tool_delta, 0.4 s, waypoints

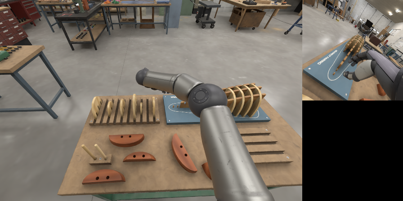R 94 455 506, 18 93 31, 98 -20 2, 26, tips 13 20 105, 20 58 105, 6 59 105, -8 34 55. Base. Camera 648, 0 72 69, 100 0 0

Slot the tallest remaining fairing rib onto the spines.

R494454519500499499499t500500500i500500500m499500500r500500500 B500500500
